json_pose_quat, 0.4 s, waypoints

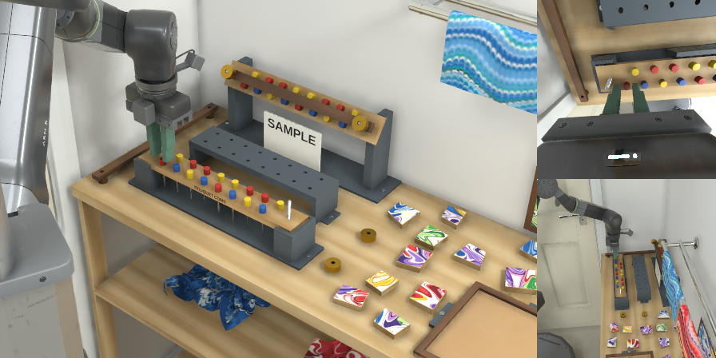R 506 -380 91, 0 0 -100, -90 -43 0, 20. Camera -747 37 944, 73 -37 -57, -44 -90 1
{"arm": {"position": [0.506, -0.380, 0.091], "rotation": [0.000, 0.845, -0.535, 0.000], "gripper": 0.020}}

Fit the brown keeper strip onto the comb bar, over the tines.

{"arm": {"position": [0.556, -0.342, 0.118], "rotation": [-0.053, 0.843, -0.534, 0.035], "gripper": 0.026}}
